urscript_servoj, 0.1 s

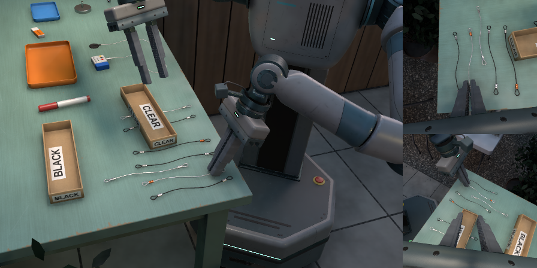R joints -36 108 53 131 -68 65 -4, 468 -290 181, 25 38 -89, 84 -54 0, 36. L joints 72 11 -72 111 -119 92 42, 545 -113 16, 25 -30 -92, -77 -63 0, 6. Torso joints 561. Camera 1271 17 741, -74 -17 -65, -28 96 6
servoj([-0.6282, 1.8809, 0.9215, 2.2807, -1.1784, 1.1353, -0.0741]) # right
rq_move(183) # right
servoj([1.2489, 0.1854, -1.2607, 1.9432, -2.0722, 1.6135, 0.7297]) # left
rq_move(243) # left
set_torso([0.561])

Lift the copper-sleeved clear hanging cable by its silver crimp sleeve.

servoj([1.2571, 0.1944, -1.2459, 1.9605, -2.0648, 1.6054, 0.7190]) # left
rq_move(255) # left
